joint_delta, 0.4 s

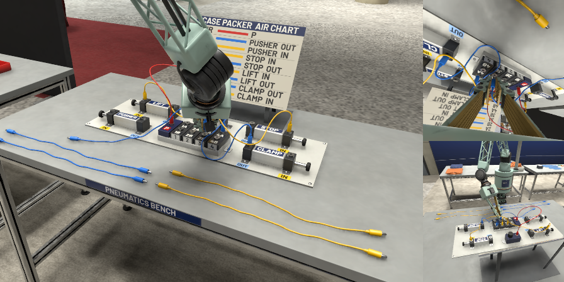R joints 31 54 92 83 36 -128, 974 -340 96, 64 29 -71, -42 91 0, 12. Torso joints 167. Camera 128 -725 567, 80 34 -49, 41 -91 3

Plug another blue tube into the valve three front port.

R500502501504501495488
